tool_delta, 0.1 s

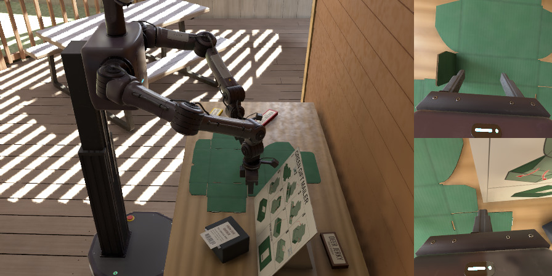R 150 1104 1248, 0 100 0, -6 0 -100, 0. L 176 1088 1506, 37 93 -2, -6 0 -100, 80. Base. Camera 1950, -1 56 83, 100 2 0

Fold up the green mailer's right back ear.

R500502524 L492500527500501499500 B500500500
